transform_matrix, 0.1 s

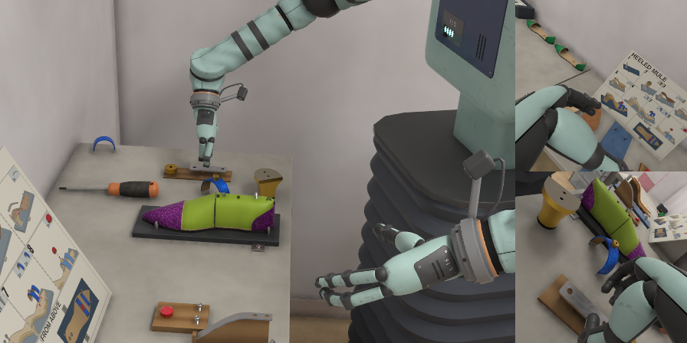R 379 -423 34, 0 0 -100, 28 96 0, 19, tips 14 17 90, 14 61 92, 5 37 62. L 352 342 313, 40 -84 -36, -80 -51 30, 81, tips 13 10 103, 18 -89 104, 3 -89 105. Base. Camera 624 959 769, -22 -85 -47, -97 23 5
right matrix: -0.961 0.275 -0.002 0.379 0.275 0.961 0.002 -0.423 0.002 0.001 -1.000 0.034; gripper: 0.019; thumb: 0.014 0.017 0.090; index: 0.014 0.061 0.092; middle: 0.005 0.037 0.062
left matrix: 0.444 -0.802 0.399 0.352 -0.171 -0.513 -0.841 0.342 0.880 0.305 -0.365 0.313; gripper: 0.081; thumb: 0.013 0.010 0.103; index: 0.018 -0.089 0.104; middle: 0.003 -0.089 0.105
base: 0.000 0.000 0.000

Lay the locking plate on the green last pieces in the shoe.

right matrix: -0.961 0.276 -0.002 0.378 0.276 0.961 0.000 -0.422 0.002 0.000 -1.000 0.021; gripper: 0.013; thumb: 0.015 0.022 0.090; index: 0.015 0.056 0.092; middle: 0.005 0.036 0.063
left matrix: 0.443 -0.802 0.400 0.352 -0.171 -0.513 -0.841 0.342 0.880 0.304 -0.364 0.313
